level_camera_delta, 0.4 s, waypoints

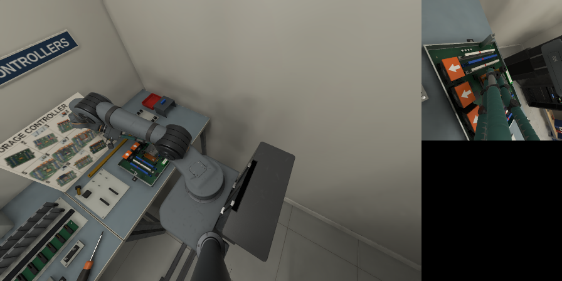R -347 680 403, 79 61 -1, 61 -79 2, 24. Base. Camera 751, 0 86 51, 100 0 0

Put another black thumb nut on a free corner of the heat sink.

R501506502500500500495 B500500500
